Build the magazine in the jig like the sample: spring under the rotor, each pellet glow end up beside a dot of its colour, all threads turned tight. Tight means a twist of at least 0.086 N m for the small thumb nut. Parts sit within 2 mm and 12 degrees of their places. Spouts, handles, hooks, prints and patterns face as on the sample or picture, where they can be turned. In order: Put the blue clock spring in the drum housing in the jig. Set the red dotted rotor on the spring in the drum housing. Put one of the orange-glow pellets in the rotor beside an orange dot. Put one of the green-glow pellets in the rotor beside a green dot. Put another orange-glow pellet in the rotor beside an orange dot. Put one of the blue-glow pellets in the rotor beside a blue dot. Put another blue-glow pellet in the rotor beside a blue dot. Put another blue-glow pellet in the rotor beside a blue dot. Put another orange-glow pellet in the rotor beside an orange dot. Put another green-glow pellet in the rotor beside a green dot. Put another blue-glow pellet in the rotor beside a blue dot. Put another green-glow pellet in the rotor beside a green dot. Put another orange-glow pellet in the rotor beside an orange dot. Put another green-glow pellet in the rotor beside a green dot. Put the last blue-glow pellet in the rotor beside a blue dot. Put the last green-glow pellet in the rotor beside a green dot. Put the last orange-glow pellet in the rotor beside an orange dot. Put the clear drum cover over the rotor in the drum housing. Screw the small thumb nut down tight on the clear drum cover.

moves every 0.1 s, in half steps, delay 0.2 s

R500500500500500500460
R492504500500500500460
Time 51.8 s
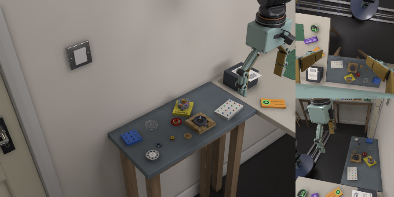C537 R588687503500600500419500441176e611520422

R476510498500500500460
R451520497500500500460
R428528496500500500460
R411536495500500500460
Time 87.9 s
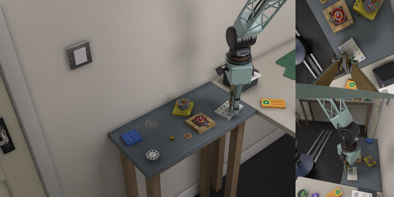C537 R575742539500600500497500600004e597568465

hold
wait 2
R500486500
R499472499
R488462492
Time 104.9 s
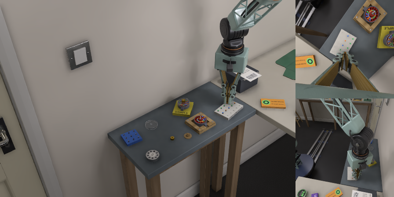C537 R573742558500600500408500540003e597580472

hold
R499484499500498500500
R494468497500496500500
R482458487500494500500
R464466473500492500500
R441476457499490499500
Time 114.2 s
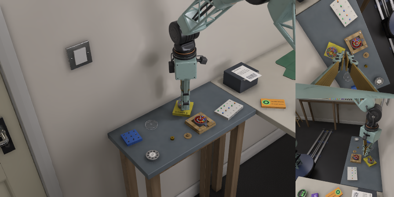C537 R523733538501600500508500400003e568575457

R466524472499426501500
R484528485497440503500
R493524495499456501500
R499514501499476501500
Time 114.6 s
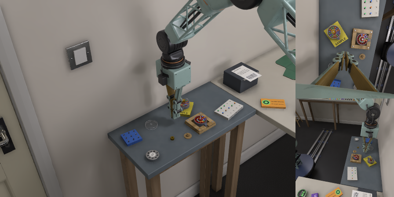C537 R513737530501600500561500420003e560576453

hold
hold
hold
R500502497512500489500
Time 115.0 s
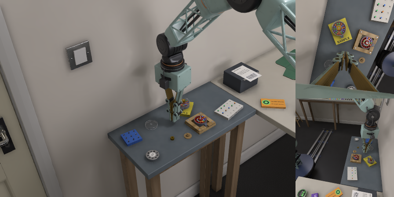C537 R512739530500600499572499431003e560578454

R497502494522500480500
R493500493529500473500
R495498494531500472500
R493500495530500470500
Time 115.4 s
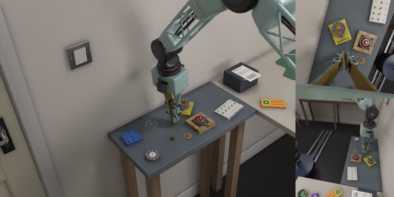C537 R512740529508599509572500430003e556577451

R493500495528500471500
R493502495529500473500
R495502494529500473500
R493504495531500472500
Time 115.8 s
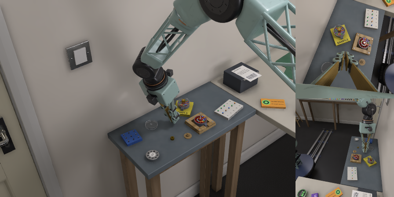C537 R511740528527593527572499431003e544577442

R493506495531500472500
R493504495531500472500
R493504495531500472500
R493506495529500473500
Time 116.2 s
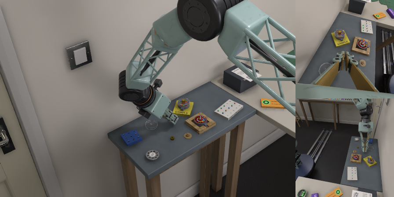C537 R510741526543579544572500431003e532584436

R493506495529500473500
R493506495531500472500
R493506495529500473500
R496504496519498482500
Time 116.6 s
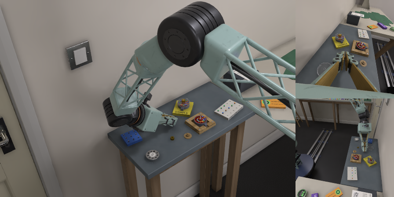C537 R509742525556560557572499430003e520597430

R500502500510498493500
R500500500
hold
hold
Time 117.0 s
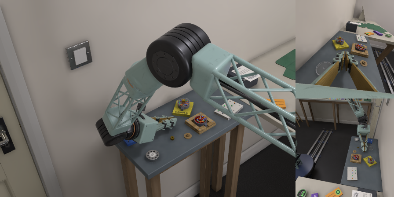C537 R508743525561547564572500431003e513609428

R500502500
R500506500
R500506500
R500506500
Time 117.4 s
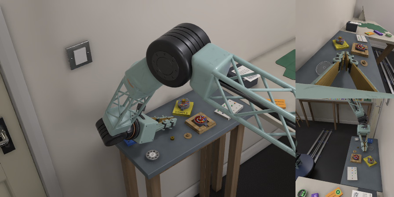C537 R508743525561547564572500431003e513609428

hold
R500502500
hold
hold
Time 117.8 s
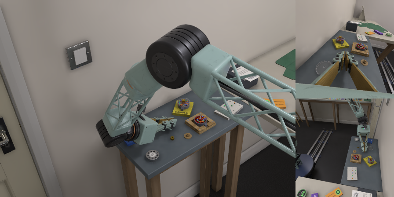C537 R508744525561547564572500431003e512610428

R500500500500500500510
R500500500500500500503
hold
hold
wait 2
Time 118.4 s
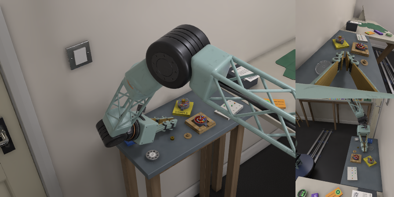C537 R508744525561547564572500431008e512610428

R499496501
R499490501
R500482500
R500478500499500501500
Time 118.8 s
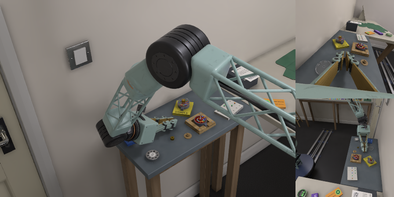C537 R508744525561547564572500431008e512609428

R500484500490500509500
R500492500478502518500
R503494500474502524500
R500498500471500527500
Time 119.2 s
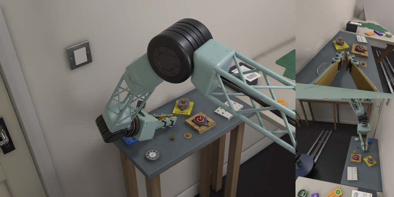C537 R508740525560550563572500431008e514604428

R500498500471500527500
R500500500471500527500
R500502500471502527500
R500500500469502528500
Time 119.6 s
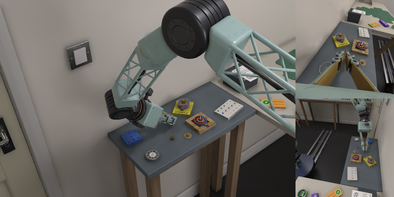C537 R508740525549570551572500431008e524590431

R500502500469500528500
R501500501472500529500
R500502500472500529500
R500504500469500528500
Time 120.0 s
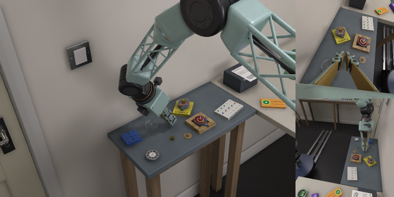C537 R508740525535587535572499431008e535581436

R501504501469500528500
R499506501471500527500
R500504500471500527500
R500504500473500527505
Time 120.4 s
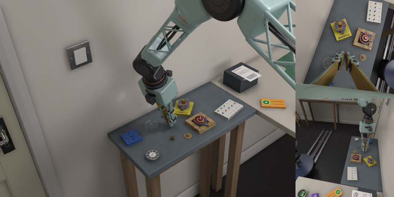C537 R508740524520596520572500431008e546577444

R500504500482500519500
hold
R499502499
R501500501499502501500
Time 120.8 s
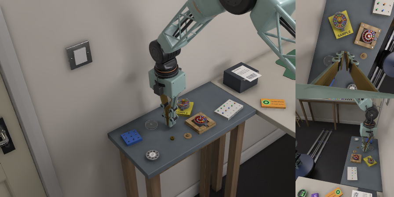C537 R508741525502600501572500431009e555577451

hold
hold
hold
R501502499
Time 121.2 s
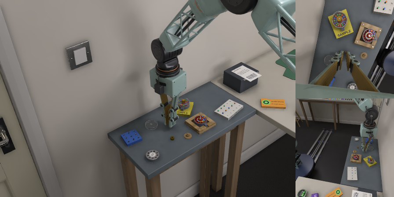C537 R508741525500600500572500430013e556578452

R501506499
R501512499
R500514500
R500512500
R500508500
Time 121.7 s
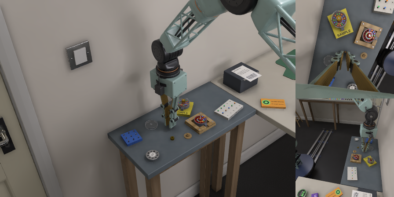C537 R508742524500600500572500430013e556578452

hold
hold
R500500500500500500487
hold
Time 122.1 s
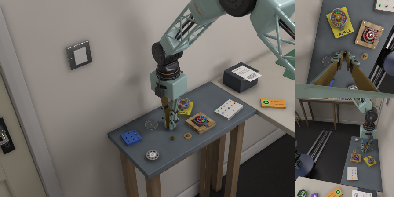C537 R508745524500600500572500430013e556580452

hold
hold
hold
hold
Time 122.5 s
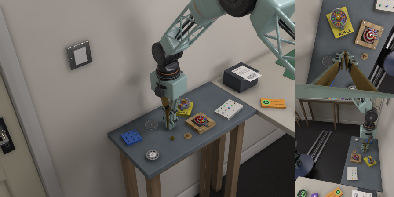C537 R508745524500600500572500430004e556580453

hold
hold
R500486500500498500500
R503470500500496500500
R510456499500494500500
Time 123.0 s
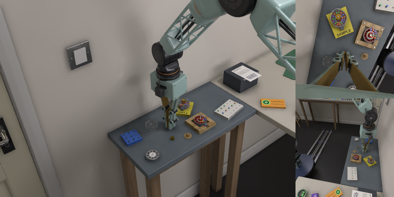C537 R508745524500600500572500430003e556580452

R523456498500494500500
R546462493499492499500
R567472490497492500500
R583488489497494500500
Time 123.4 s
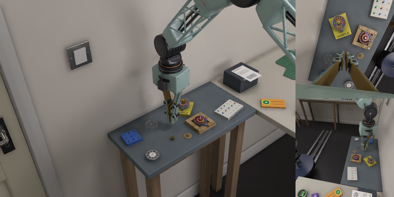C537 R511735524500600501575501434003e558573450

R591496487499494499500
R585504489499492499500
R571510489497492497500
R544516495497494497500
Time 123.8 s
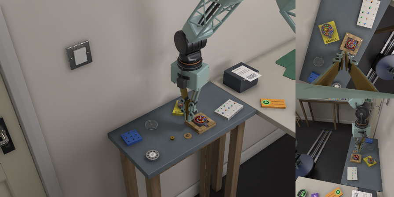C537 R527733522499600501578501437003e569564450

R520518498499496496500
R506516500
R500512500
R499506499
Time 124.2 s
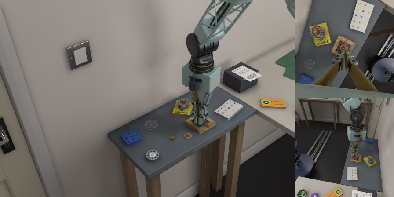C537 R537736520500600500581500441003e574562451

R500504500
R500502500
hold
hold
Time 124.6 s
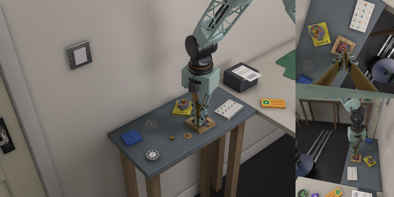C537 R537738520500600500581500441003e573564452

hold
R500500500500500500510
R500500500500500500506
hold
hold
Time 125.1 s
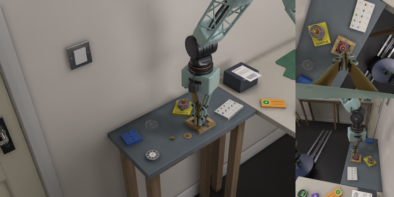C537 R537738520500600500581500441007e573564452

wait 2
R500484500
R503468503
R515458513500502500500
R527462529
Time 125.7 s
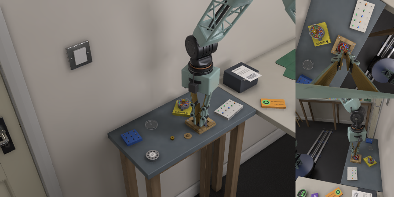C537 R537737520500600500581500441012e573563452

R546476550499502501500
R561488563
R568502571500502500500
R563514565501504499500
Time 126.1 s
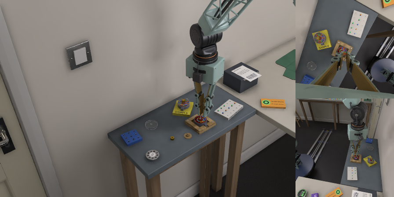C537 R543729526500600500580500440012e579560452

R546530550
R530542532501502499500
R514546515
R504540504
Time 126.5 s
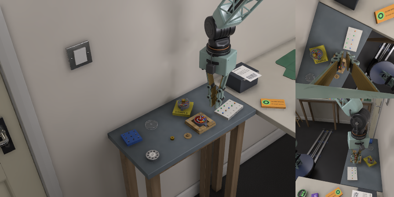C537 R555731538500600499579500439012e587566460

R500522500
R499506499503502500500
hold
hold
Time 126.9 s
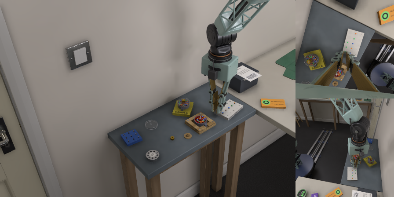C537 R558740541500600499579499438012e587572464

R500508500
R500514500
R499514501
R500508500
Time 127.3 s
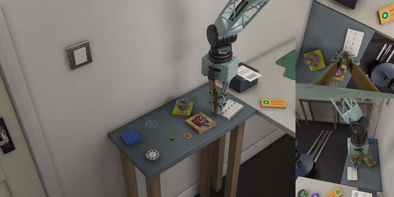C537 R558740541500600500578500437012e587571463

hold
R500502500500500500488
hold
hold
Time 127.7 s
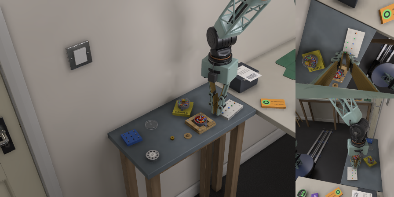C537 R558742541500600500578500437012e587572464

hold
hold
hold
hold
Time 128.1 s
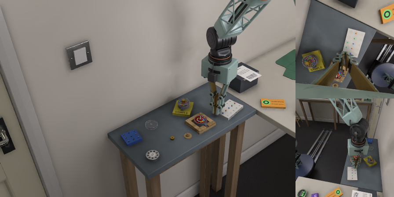C537 R558742541500600500578500437003e587573464

hold
R500482500
R499464499
R492448491
R481448482
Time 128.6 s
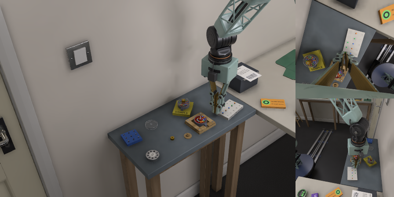C537 R558740541500600500578500437003e587572464

R463458466
R445472450
R430490436
R426500432
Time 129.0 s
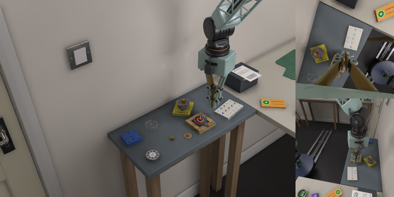C537 R552730536500600500578501437003e586564458

R435514438
R451528453
R473534473
R490534493
